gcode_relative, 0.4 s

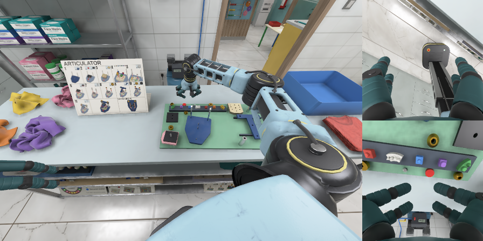R 600 -407 87, 19 -9 -98, 44 90 0, 32, tips 19 -24 109, 19 24 109, -19 24 109, -19 -24 109. L 350 216 275, 0 0 -100, 0 -100 0, 112, tips 19 66 131, 19 -66 131, -19 -66 131, -19 66 131. Base. Head -33 50. Camera 118 -43 574, 54 -35 -76, -55 -84 0

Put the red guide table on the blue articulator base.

T1 G91 G1 X18.1 Y2.3 Z-27.9 A-1.4 B-2.2 C-3.2 S32.4
T2 G91 G1 X-0.1 Y0.3 Z0.0
